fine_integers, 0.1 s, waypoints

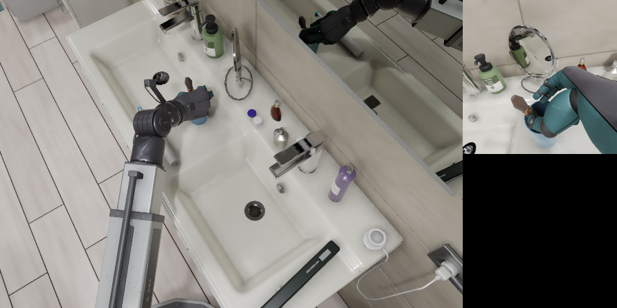R 780 -59 120, 67 26 -70, 35 -94 -1, 28, tips 15 26 122, 24 68 123, 7 69 123, -9 30 73, -18 31 64. Camera 166 -280 985, 44 10 -89, 10 -99 -6
77964,-5921,12021,-27223,-4870,-11493,2767,1471,2609,12212,2371,6837,12267,660,6914,12287,-865,3047,7308,-1758,3077,6431

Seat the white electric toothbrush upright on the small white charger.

77943,-5927,12079,-27223,-4870,-11491,2847,1479,2548,12192,2368,6849,12267,657,6950,12273,-849,3106,7715,-1752,3081,6888
